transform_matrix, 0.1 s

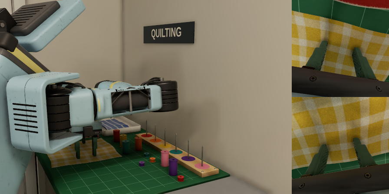R 389 -130 18, 0 0 -100, 75 -66 0, 50. L 497 -8 17, 1 0 -100, 75 -67 1, 50. Base. Camera -519 -759 418, 91 39 -17, 40 -92 0
right matrix: 0.658 0.753 -0.003 0.389 0.753 -0.658 -0.004 -0.130 -0.005 0.000 -1.000 0.018; gripper: 0.050
left matrix: 0.666 0.745 0.008 0.497 0.746 -0.666 0.000 -0.008 0.005 0.006 -1.000 0.017; gripper: 0.050
base: 0.000 0.000 0.000

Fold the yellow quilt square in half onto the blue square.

right matrix: 0.658 0.753 -0.003 0.389 0.753 -0.658 -0.004 -0.130 -0.005 0.000 -1.000 0.014
left matrix: 0.666 0.746 0.008 0.497 0.746 -0.666 0.000 -0.008 0.005 0.006 -1.000 0.014
